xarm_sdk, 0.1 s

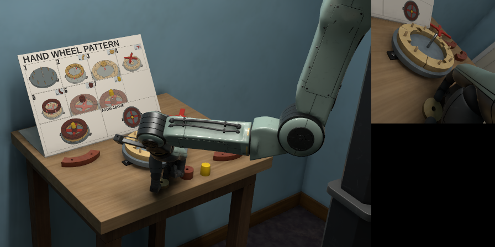R 432 203 -1, -1 2 -100, 60 -80 -2, 19, tips 22 29 129, 23 81 130, 8 53 81, -13 49 73. Base. Camera -701 858 854, 75 -48 -45, -51 -86 6
arm.set_servo_cartesian([431.7, 203.2, -0.9, -179.0, -0.2, 36.7])
arm.set_gripper_position(142)
arm.move_thumb(22.0, 28.7, 129.2)
arm.move_index(22.9, 81.4, 130.0)
arm.move_middle(7.8, 52.7, 81.2)
arm.move_ring(-13.5, 49.0, 72.5)
base.move(0.0, 0.0, 0.0)

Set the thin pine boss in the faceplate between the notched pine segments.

arm.set_servo_cartesian([431.9, 202.9, -1.6, -179.1, -0.2, 36.7])
arm.set_gripper_position(33)
arm.move_thumb(22.4, 37.0, 125.8)
arm.move_index(24.0, 72.7, 127.3)
arm.move_middle(7.8, 52.7, 77.2)
arm.move_ring(-13.5, 50.0, 69.5)
base.move(0.2, 0.0, 0.0)
